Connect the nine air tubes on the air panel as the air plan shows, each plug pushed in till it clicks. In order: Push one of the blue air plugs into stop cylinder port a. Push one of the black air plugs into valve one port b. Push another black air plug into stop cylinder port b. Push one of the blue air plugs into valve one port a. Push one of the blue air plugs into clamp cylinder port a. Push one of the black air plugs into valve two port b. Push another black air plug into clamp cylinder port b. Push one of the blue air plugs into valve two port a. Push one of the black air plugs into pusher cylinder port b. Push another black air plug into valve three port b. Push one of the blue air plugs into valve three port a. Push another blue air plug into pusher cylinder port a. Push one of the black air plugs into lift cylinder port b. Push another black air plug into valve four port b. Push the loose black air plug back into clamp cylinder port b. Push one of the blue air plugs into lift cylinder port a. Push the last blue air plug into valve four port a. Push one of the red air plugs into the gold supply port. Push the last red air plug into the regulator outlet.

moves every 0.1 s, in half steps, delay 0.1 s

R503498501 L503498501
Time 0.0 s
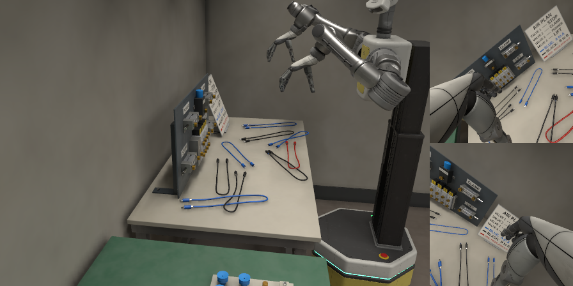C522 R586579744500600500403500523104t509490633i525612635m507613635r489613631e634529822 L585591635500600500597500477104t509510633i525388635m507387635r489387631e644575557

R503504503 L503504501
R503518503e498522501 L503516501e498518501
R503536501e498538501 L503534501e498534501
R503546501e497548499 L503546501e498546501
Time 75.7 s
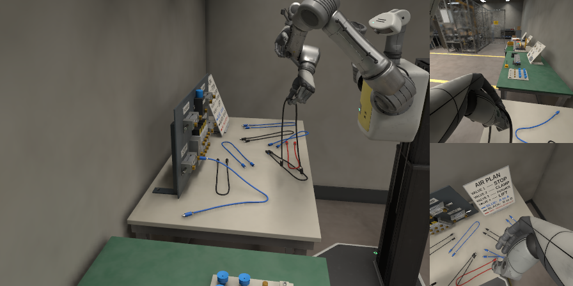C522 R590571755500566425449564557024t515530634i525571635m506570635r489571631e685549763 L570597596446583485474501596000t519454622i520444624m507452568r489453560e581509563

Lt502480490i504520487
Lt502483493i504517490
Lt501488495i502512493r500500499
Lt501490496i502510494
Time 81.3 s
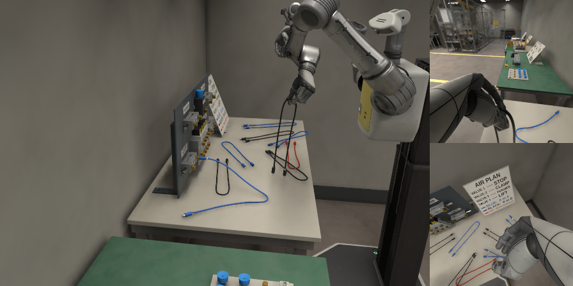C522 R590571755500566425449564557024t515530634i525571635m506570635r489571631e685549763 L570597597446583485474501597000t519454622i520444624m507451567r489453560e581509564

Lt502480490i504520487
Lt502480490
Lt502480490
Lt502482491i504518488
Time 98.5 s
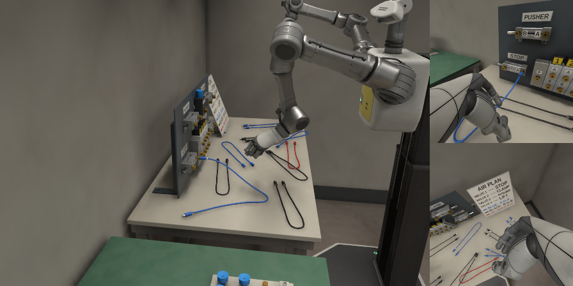C522 R590561755500566425449564557024t515530634i525571635m506570635r489571631e685539763 L535652611470583547585501553011t517469622i518429623m507453580r489457572e559536567

L448514589502536499500e491526505
L447518591502536499500e488540502
L448524587503536501500e486548503
L446532583503534501500e485560499
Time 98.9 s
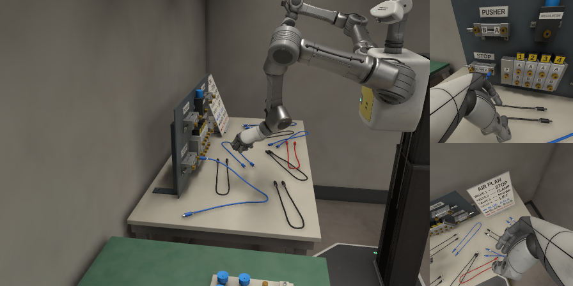C522 R590561755500566425449564557024t515530634i525571635m506570635r489571631e685539763 L524656631484583553596500530011t517469622i518429623m507453580r489457572e557543568

L448540576502532499500e483574496
L447550563502530499500e485584499
L452552548503526501500e488584502
L462550534503520501500e493574505
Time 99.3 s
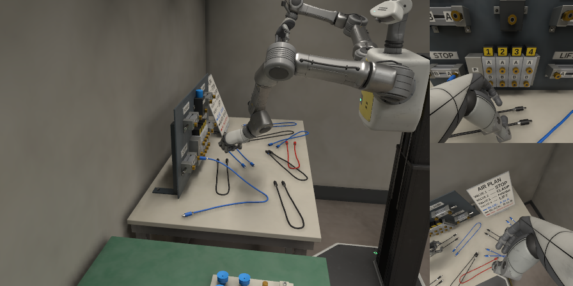C522 R589561755499566425449564557024t515530634i525571635m506570635r489571631e685539763 L512667648498583555600500505011t517469622i518429623m507453580r489457572e554558569

L474540521503514501500e496564500
L484528508503508501500e498548494
L492516501503504501500e497532499
L497506497e499516503
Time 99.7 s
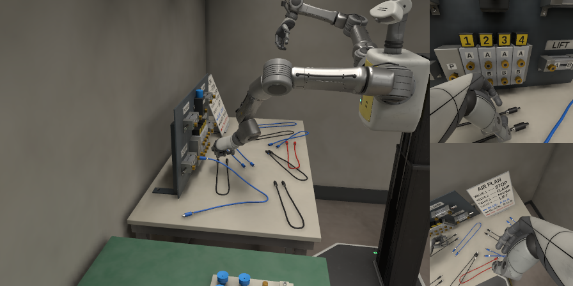C522 R589561755499566425449564557024t515530634i525571635m506570635r489571631e685539763 L508673652502583556600500497011t517469622i518429623m507453580r489457572e553567569

L500502496500500500500e499510503
hold
hold
hold
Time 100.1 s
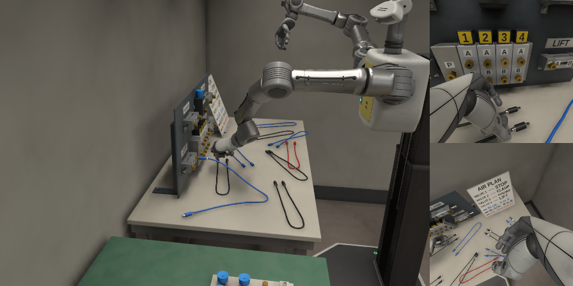C522 R590561755499566425449564557024t515530634i525571635m506570635r489571631e685539763 L508674652502583556600500497011t517469622i518429623m507453580r489457572e553568569

hold
hold
L501496497
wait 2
L503498497
hold
L501500497
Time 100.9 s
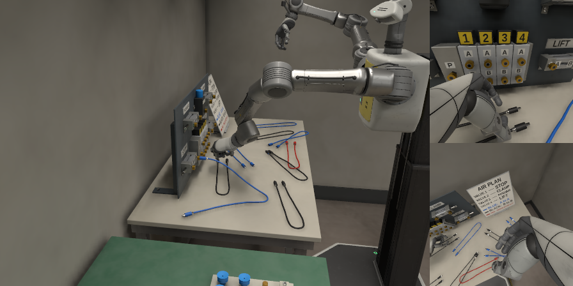C522 R590561755500566425449564557024t515530634i525571635m506570635r489571631e685539763 L508673651502583556600500497011t517469622i518429623m507453580r489457572e553568568

L496508506
L489516515
L482526526
L477532530e508544544
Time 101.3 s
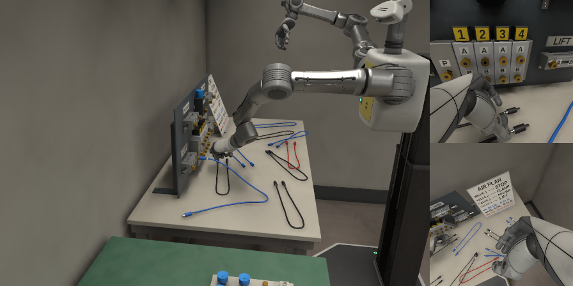C522 R590561755499566425449564557024t515530634i525571635m506570635r489571631e685539763 L506677655502583556600500497011t517469622i518429623m507453580r489457572e554571573

L481532529e509548535
L486528520
L495524510501498502500
L501518504
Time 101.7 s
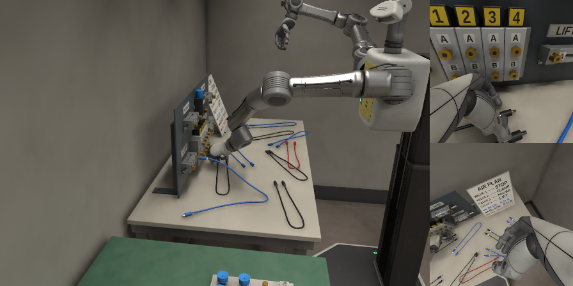C522 R589561755500566425449564557024t515530634i525571635m506570635r489571631e685539763 L502684660502583556600500497011t517469622i518429623m507453580r489457572e555579579

L503514501
L502512499
hold
hold
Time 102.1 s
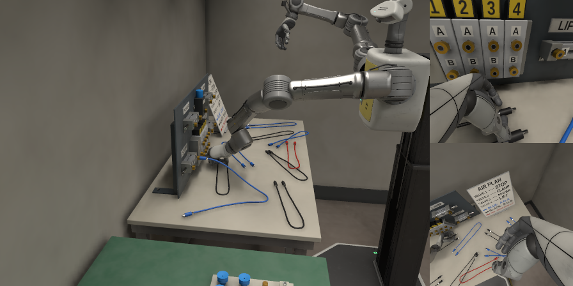C522 R590561754499566425449564557024t515530634i525571635m506570635r489571631e685539763 L502685660502583556600500497011t517469622i518429623m507453580r489457572e556581579

Lt500499500i500501500
Lt501496500i501504500
hold
Lt501495500i501504500
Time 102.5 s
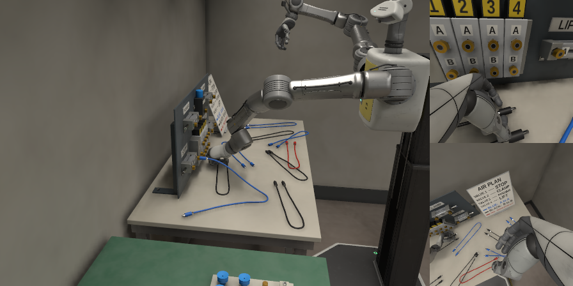C522 R590561755499566425449564557024t515530634i525571635m506570635r489571631e685539763 L502685660502583556600499497008t517466622i519432623m507453580r489457572e556581579

Lt501495500i500504500
Li500504500
Lt501496500i500504500
Lt500499500i500501500
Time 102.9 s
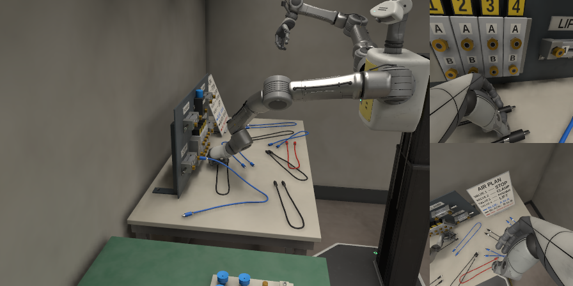C522 R589561755500566425449564557024t515530634i525571635m506570635r489571631e685539763 L502686660502583556600500497002t518462622i519435624m507453580r489457572e556582579

Lt500496499i500503498m500500499r500500499
Lt500493497i501507496m500500496r500500497
Lt501491497i502509496
Lt501491497m500500496r500500497
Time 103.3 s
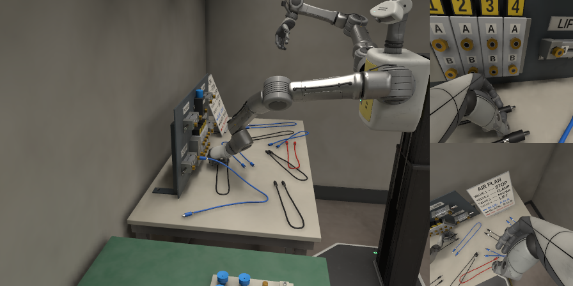C522 R590561755499566425449564557024t515530634i525571635m506570635r489571631e685539763 L502686660501583556600500497000t518461622i519436623m507453577r489457569e556582579

Lt500494498i500505498m500500497r500500497
Lt500497499i500503499m500500497r500500497
Lt500497499m500500497r500500497
Lt500496499i501504499m500500497r500499497
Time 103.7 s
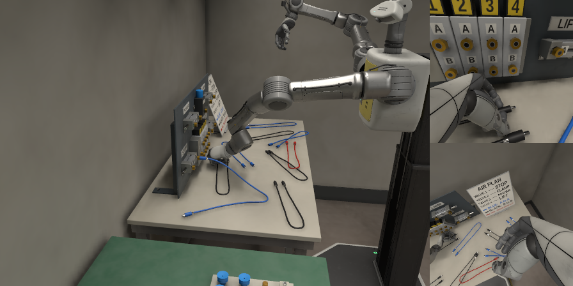C522 R590561755499566425449564557024t515530634i525571635m506570635r489571631e685539763 L502686660501583556600500497000t518461622i519436623m507453573r489456566e556582579

Lt501491497i502509496
L503494497t501487495i502512494m500499497r500499498
L505488496t501487495r500499498
L509480496t501487495i502512494m500499498r500499498
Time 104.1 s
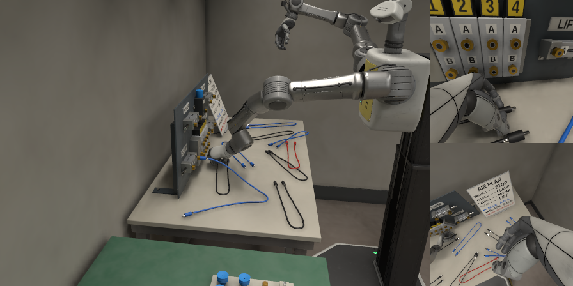C522 R589561755500566425449564557024t515530634i525571635m506570635r489571631e685539763 L503685660501583556600500497000t518460622i519437623m507452570r489455563e555581579

L518472495t501488496m500499498r500499498
L525466493500498500500t501488496r500499498
L529458491499488498500t501488495
L526448490500478496500t501485494i501515493
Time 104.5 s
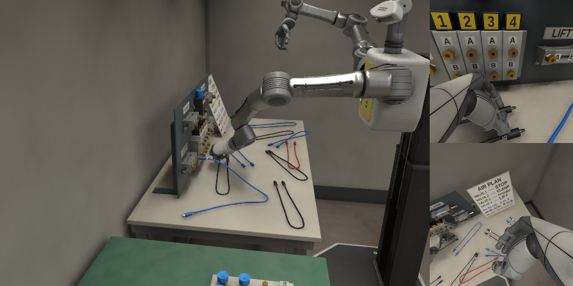C522 R589561755500566425449564557024t515530634i525571635m506570635r489571631e685539763 L507677659498583556600500503000t518460622i520437623m507451568r489454560e554575575

L521440492500466494500t502482492i502517491
L515438488501456491500t502479490i503520489e503450514
L511438485501450487500t503476489i505522487e504452516
L510440481502446484500t503474487i505524485e504460516
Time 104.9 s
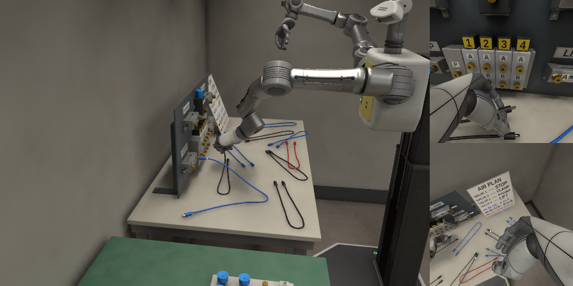C522 R590561755500566425449564557024t515530634i525571635m506570635r489571631e685539763 L509666657488583555595494530000t518460622i521438623m507451568r489454560e554565575

L509448473504442483500t504473486i504525484e504470509
L509456467506442483500t504471485i506526484e502480499
L507466457508442482500t504471485e500488494
L505478451510444481500t504471485
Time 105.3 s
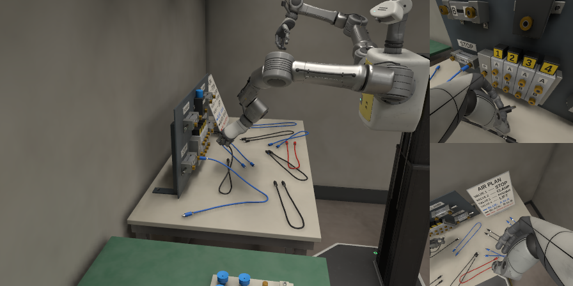C522 R590561755500566425449564557024t515530634i525571635m506570635r489571631e685539763 L510657650476582551574481565000t518460622i519438623m507451568r489454560e554559574

L498494449511444483500t504471484i506526483
L491508450514442486500t504471484
L485522456515444488500t504471484
L478530466515450490500t504471484
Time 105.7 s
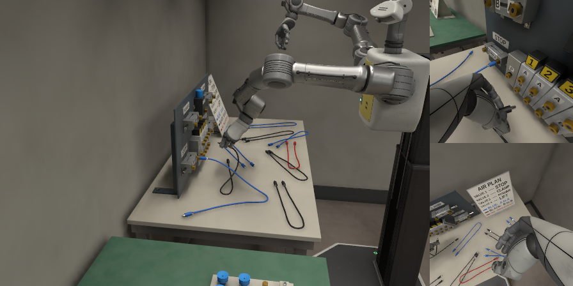C522 R590561755499566425449564557024t515530634i525571635m506570635r489571631e685539763 L507659640463580546535466587000t518460622i519438623m507451568r489454560e554563571

L474534476513460491500t504471484
L469532482510470494500t504471484
L472526487507480497500t504471484
L476520492506490498500t504471484
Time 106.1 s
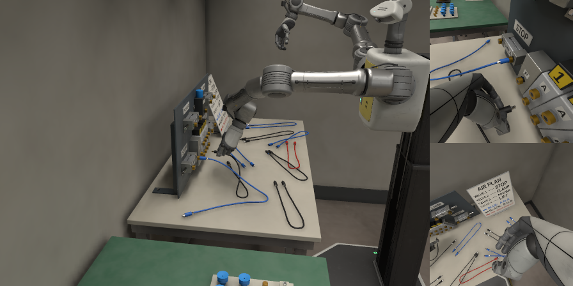C522 R589561755499566425449564557024t515530634i525571635m506570635r489571631e685539763 L501665637457579544517459590000t518460622i519438623m507451568r489454560e553571571

L481514496t504471484
L489508498t504471484
L496502500501500502500t504471484
Lt504471484
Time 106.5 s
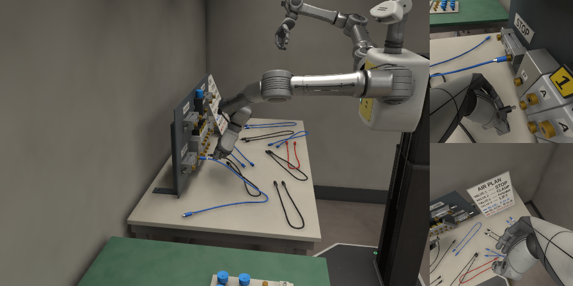C522 R590561755500566425449564557024t515530634i525571635m506570635r489571631e685539763 L498667637457579544515458589000t518460622i519438623m507451568r489454560e553574571

Lt504471484
Lt504471484
Lt504471484
L499498498t504471484
L496500500t504471484
L494500500t504471484
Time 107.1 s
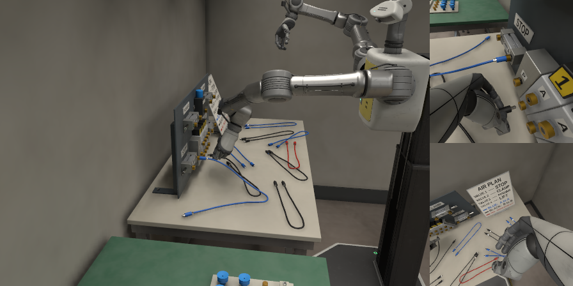C522 R590561755500566425449564557024t515530634i525571635m506570635r489571631e685539763 L498667637457578544515458589000t518460622i519438623m507451568r489454560e554574572

L492500501t504471484
L491498499t504471484
L491498499t504471484
Lt504471484
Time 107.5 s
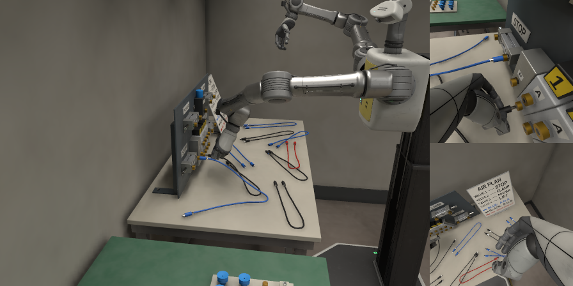C522 R589561755500566425449564557024t515530634i525571635m506570635r489571631e685539763 L496668637457579544515458589000t518460622i519438623m507451568r489454560e554575573

L497498499t504471484i506525484
L497498499t504471484
Lt504471484
Lt504471484
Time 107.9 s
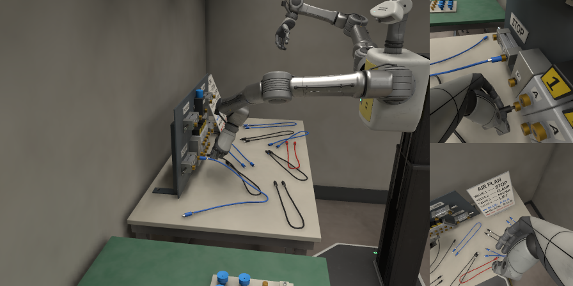C522 R590561755499566425449564557024t515530634i525571635m506570635r489571631e685539763 L495668638457579544515458589000t518460622i519438623m507451568r489454560e554576573

Lt504471484
Lt503471484
L499496498t503471484
L497496497t503471484
L493496498t503471484
L489496498t503471484
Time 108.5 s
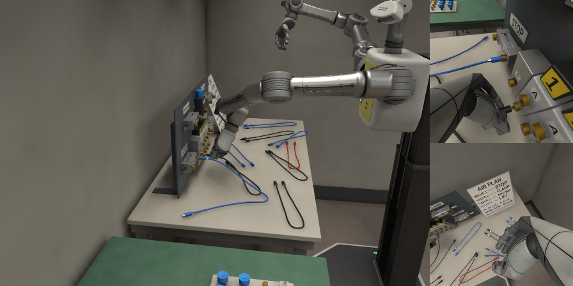C522 R590561755499566425449564557024t515530634i525571635m506570635r489571631e685539763 L495668638457579544515458589000t518460622i519438623m507451568r489454560e554576573

L487496499t503471484
L482494498t503471484
R501498497 L482496498t503471484
L485496499t503471484
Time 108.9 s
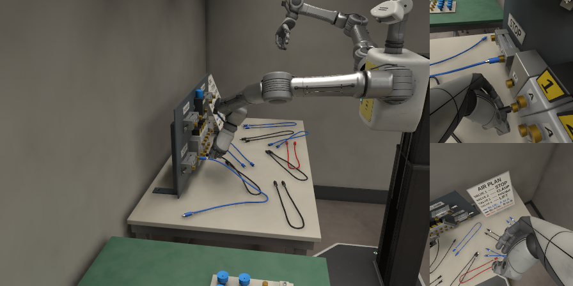C522 R590561755499566425449564557024t515530634i525571635m506570635r489571631e685539763 L493667638457579544515458589000t518460622i519438623m507451568r489454560e554576574

L489496498t503471484
Lt503471484
Lt503471484
Lt503471484
L490496497t502477489i504520489
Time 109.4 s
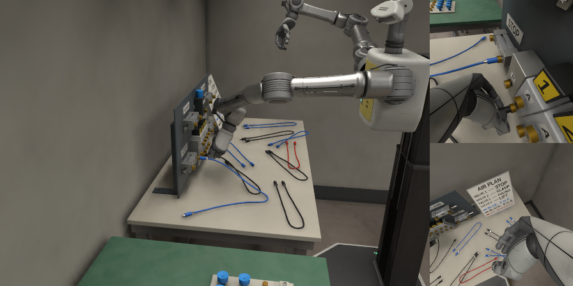C522 R590561755499566425449564557024t515530634i525571635m506570635r489571631e685539763 L492667638457579544515458589000t518460622i519438623m507451568r489454560e554577574

L497496497t500492497i501507497
L502496495t500501500i500500501
Li500499500
Lt500501500
L505494496i500499499
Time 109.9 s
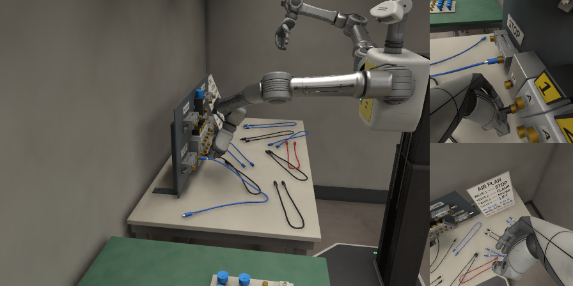C522 R589561755500566425449564557024t515530634i525571635m506570635r489571631e685539763 L492667637457578544515458589002t518462623i519437624m507451568r489454560e554576573

L509488495t500502500i500497500
L514478492500502500500t499507499i499493500m500501504r500501503
L520466490498504501500m500501506r500502506
L530452488494512502500m500500506r500503507
